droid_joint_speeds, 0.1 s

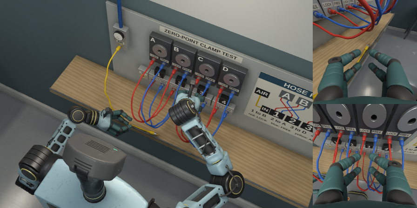R joints 69 27 -41 116 42 -107 137, 542 -106 322, 71 11 -69, 15 -99 0, 16, tips 19 -16 131, 19 16 131, -19 17 131, -19 -17 131. L joints -7 21 2 119 74 -68 37, 456 125 73, 43 -80 -42, -88 -48 0, 17, tips 19 17 131, 19 -17 131, -19 -16 131, -19 17 131. Torso joints 711. Base. Camera -239 -321 1559, 48 22 -85, 44 -90 2

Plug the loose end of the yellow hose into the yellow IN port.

[0.00, 0.00, 0.00, 0.00, 0.00, 0.00, 0.00, 0.85, 0.000, 0.000, 0.000, 0.000, 0.000, 0.000, 0.000, 0.000, 0.000, 0.000, 0.000, 0.000, 0.11, -0.07, -0.17, -0.08, -0.14, 0.07, 0.04, 0.84, 0.000, 0.000, 0.000, 0.000, 0.000, 0.000, 0.000, -0.015, 0.000, 0.000, 0.011, 0.000, 0.000, 0.000, 0.000, 0.00]
